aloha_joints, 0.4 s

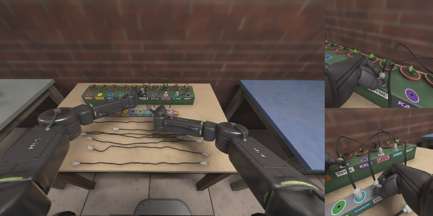R joints 59 11 -90 77 0 -64 151, 627 52 854, 51 56 -66, 74 -67 1, 3, tips 12 29 104, 13 51 106, 6 38 53, -8 36 47, -18 35 43. L joints 71 27 -97 65 8 -36 148, 744 140 899, 56 -53 -64, -74 -66 -10, 4, tips 15 -27 105, 13 -49 106, 5 -38 53, -8 -36 47, -18 -35 43. Torso joints 737. Base. Camera 135 2 1407, 68 0 -73, 1 -100 0
[1.243, 0.478, -1.687, 1.130, 0.133, -0.625, 2.579, 0.04, 0.015, -0.027, 0.105, 0.013, -0.049, 0.106, 0.005, -0.038, 0.053, -0.008, -0.036, 0.047, -0.018, -0.035, 0.043, 1.026, 0.194, -1.575, 1.343, -0.004, -1.109, 2.637, 0.04, 0.012, 0.029, 0.104, 0.013, 0.051, 0.106, 0.006, 0.038, 0.053, -0.008, 0.036, 0.047, -0.018, 0.035, 0.043, 0.737, 0.000, 0.000, 0.000]

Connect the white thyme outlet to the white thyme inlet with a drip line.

[1.243, 0.477, -1.687, 1.128, 0.134, -0.625, 2.577, 0.14, 0.015, -0.022, 0.104, 0.012, -0.057, 0.105, 0.005, -0.038, 0.054, -0.008, -0.035, 0.048, -0.018, -0.034, 0.044, 1.025, 0.191, -1.575, 1.338, -0.005, -1.108, 2.636, 0.14, 0.012, 0.022, 0.104, 0.013, 0.057, 0.106, 0.006, 0.038, 0.054, -0.008, 0.035, 0.047, -0.018, 0.034, 0.044, 0.737, 0.000, 0.000, 0.000]
